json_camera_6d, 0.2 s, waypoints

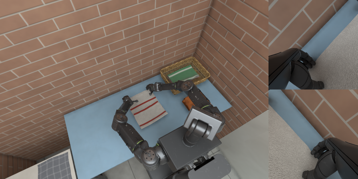R 150 16 1522, 7 52 85, -58 -67 46, 43, tips 13 11 105, 18 67 105, 3 67 106, -11 68 102, -23 69 92. L -58 118 1478, 7 52 85, 34 79 -51, 43, tips 12 -12 105, 17 -67 105, 4 -67 105, -10 -68 102, -23 -69 92. Base. Camera 1328, -7 -52 -85
{"right": {"position": [0.150, 0.016, 1.522], "rotation": [-0.812, 0.526, -0.253, -0.579, -0.672, 0.461], "gripper": 0.043, "thumb": [0.013, 0.011, 0.105], "index": [0.018, 0.067, 0.105], "middle": [0.003, 0.067, 0.106], "ring": [-0.011, 0.068, 0.102], "little": [-0.023, 0.069, 0.092]}, "left": {"position": [-0.058, 0.118, 1.478], "rotation": [0.938, -0.326, 0.119, 0.340, 0.790, -0.510], "gripper": 0.043, "thumb": [0.012, -0.012, 0.105], "index": [0.017, -0.067, 0.105], "middle": [0.004, -0.067, 0.105], "ring": [-0.010, -0.068, 0.102], "little": [-0.023, -0.069, 0.092]}, "base": [0.000, 0.000, 0.000]}

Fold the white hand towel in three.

{"right": {"position": [0.153, 0.019, 1.523], "rotation": [-0.807, 0.530, -0.261, -0.586, -0.668, 0.458], "gripper": 0.030, "thumb": [0.013, 0.016, 0.105], "index": [0.018, 0.059, 0.105], "middle": [0.004, 0.059, 0.105], "ring": [-0.011, 0.058, 0.103], "little": [-0.023, 0.060, 0.092]}, "left": {"position": [-0.056, 0.122, 1.479], "rotation": [0.937, -0.327, 0.122, 0.342, 0.791, -0.507], "gripper": 0.030, "thumb": [0.012, -0.018, 0.105], "index": [0.018, -0.059, 0.105], "middle": [0.003, -0.059, 0.105], "ring": [-0.010, -0.058, 0.102], "little": [-0.023, -0.060, 0.092]}, "base": [0.000, 0.000, 0.000]}
